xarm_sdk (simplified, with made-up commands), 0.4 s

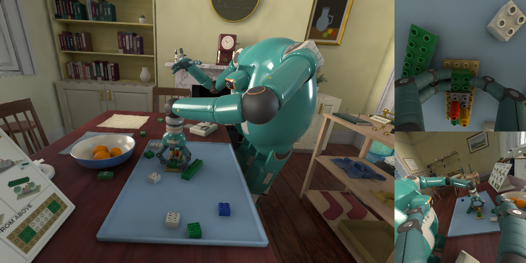R 352 -217 373, 8 99 -11, 95 -11 -29, 126, tips 0 -75 146, 12 74 147, -12 74 147. L 459 195 21, 1 -1 -100, 97 -25 1, 26, tips 0 23 128, 12 -20 129, -12 -20 129. Base. Camera 525 843 427, -22 -90 -37, -98 21 5
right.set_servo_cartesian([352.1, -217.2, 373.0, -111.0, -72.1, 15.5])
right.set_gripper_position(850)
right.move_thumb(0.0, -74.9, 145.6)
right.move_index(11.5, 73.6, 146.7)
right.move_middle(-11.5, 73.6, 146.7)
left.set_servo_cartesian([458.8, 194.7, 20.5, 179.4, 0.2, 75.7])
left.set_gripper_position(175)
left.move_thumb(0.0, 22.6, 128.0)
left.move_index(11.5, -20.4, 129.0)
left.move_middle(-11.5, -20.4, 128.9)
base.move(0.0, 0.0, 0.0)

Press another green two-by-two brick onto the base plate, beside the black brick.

right.set_servo_cartesian([352.0, -216.9, 375.3, -111.2, -72.3, 15.8])
left.set_servo_cartesian([458.2, 195.9, 24.1, 179.5, 0.1, 75.7])
left.set_gripper_position(73)
left.move_thumb(0.0, 6.3, 119.8)
left.move_index(11.5, -6.6, 123.7)
left.move_middle(-11.5, -6.6, 123.6)
base.move(0.1, 0.0, 0.0)
